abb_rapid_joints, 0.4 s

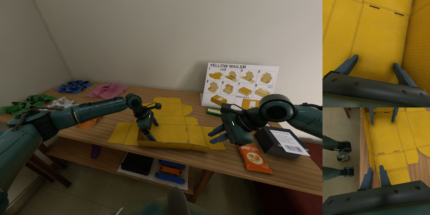R joints 76 65 -74 123 95 -67 -40, 407 -161 109, 16 47 -87, 98 5 21, 19. L joints 74 38 -82 93 92 -67 -36, 488 84 18, 2 -43 -90, -100 -4 0, 100. Torso joints 294. Base. Camera 114 10 457, 80 9 -59, 11 -99 0
T_ROB_R: MoveAbsJ [76.4,64.6,-74.4,123.0,94.5,-66.8,-39.9], vmax, fine, tool0;
T_ROB_R: g_MoveTo 19.3;
T_ROB_L: MoveAbsJ [73.5,38.4,-82.3,93.5,91.8,-67.3,-36.4], vmax, fine, tool0;
T_ROB_L: g_MoveTo 100.1;
Set_torso [293.6];
Set_base [0.0,0.0,0.0];

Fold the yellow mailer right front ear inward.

T_ROB_R: MoveAbsJ [63.1,79.6,-76.4,128.8,96.3,-46.8,-56.7], vmax, fine, tool0;
T_ROB_R: g_MoveTo 5.6;
T_ROB_L: MoveAbsJ [72.7,37.9,-83.2,93.0,90.6,-66.5,-36.5], vmax, fine, tool0;
T_ROB_L: g_MoveTo 100.3;
Set_torso [292.7];
Set_base [0.0,-0.1,0.0];
